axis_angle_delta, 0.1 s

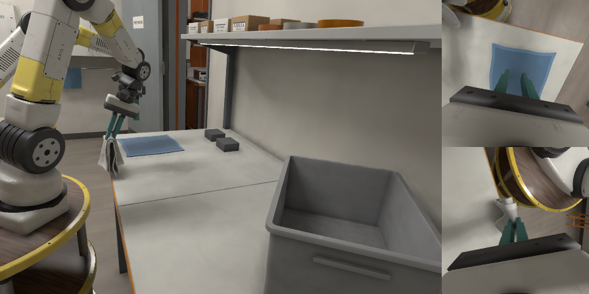R 402 -125 143, -27 27 -92, -65 66 39, 8. L 669 -36 154, 0 0 -100, 72 70 0, 30. Camera -386 -834 473, 89 32 -33, 36 -93 6

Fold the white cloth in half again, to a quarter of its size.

right position: -2.1 2.4 0.0; rotation: 0.72 0.70 0.00 3.5; gripper: 0.5
left position: 0.0 0.0 0.0
